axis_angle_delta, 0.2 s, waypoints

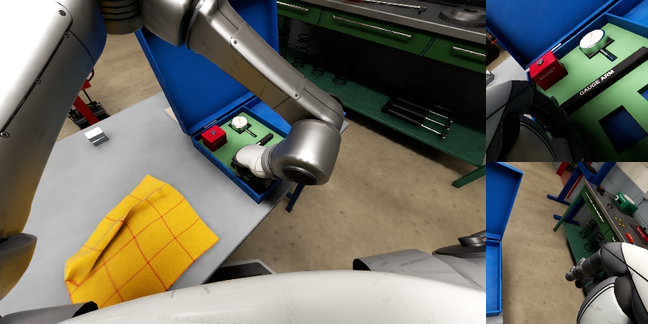R 467 -487 1218, 0 0 -100, 100 0 0, 104, tips 9 -10 133, 25 112 135, 7 113 135, -11 113 131. L 374 -76 852, 0 0 -100, -79 -61 0, 49, tips 13 -19 134, 25 -83 135, 7 -85 135, -11 -43 69. Base. Head -8 54. Camera 126 -13 1270, 58 -8 -81, -14 -99 0

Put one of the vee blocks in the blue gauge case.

right position: 0.0 0.0 0.0; thumb: 0.0 0.0 0.0
left position: 0.0 0.0 0.1; gripper: 3.4; thumb: 0.1 -1.1 -0.2; index: 0.0 0.5 -0.1; middle: -0.1 0.6 -0.1; ring: 0.0 0.0 -0.3
base: 0.0 0.0 0.0
head: -0.1 -0.1
